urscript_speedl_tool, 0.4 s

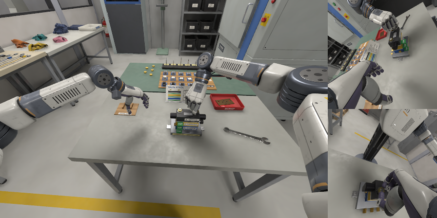R 155 410 426, 1 100 0, -48 1 -88, 4, tips 18 33 106, 18 61 108, 6 44 69, -10 40 62, -21 39 55. L -125 404 439, 0 100 0, -85 1 -53, 71, tips 15 -4 125, 21 -89 126, 4 -89 126, -12 -90 122, -28 -92 108. Base. Head -2 43. Camera 533, 0 68 73, 100 0 0

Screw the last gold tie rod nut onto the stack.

speedl(in_tool([0.000, -0.006, 0.000, 0.01, 0.00, 2.11]), a=5) # right
rq_move(255) # right
set_thumb([-0.002, -0.008, 0.003]) # right
set_index([-0.002, 0.007, 0.003]) # right
set_middle([0.000, 0.000, -0.011]) # right
set_ring([0.001, 0.002, -0.008]) # right
set_little([-0.003, 0.002, -0.007]) # right
speedl(in_tool([0.000, 0.000, 0.000, 0.00, 0.00, 0.00]), a=5) # left
rq_move(66) # left
set_thumb([0.000, 0.000, 0.000]) # left
set_index([0.000, 0.000, 0.000]) # left
set_middle([0.000, 0.000, 0.000]) # left
set_ring([0.000, 0.000, 0.000]) # left
set_little([0.000, 0.000, 0.000]) # left
set_base([0.000, 0.000, 0.000])
set_head([0.00, 0.00])
